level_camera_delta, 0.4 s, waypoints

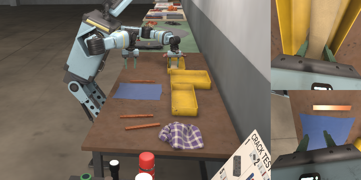R -41 561 1852, 0 100 -1, 99 0 16, 50. L 314 677 2264, 0 100 -1, -99 0 12, 51. Base. Camera 701, -1 37 93, 100 1 0

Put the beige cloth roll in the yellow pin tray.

R500500500 L500501500500500500515 B500500500
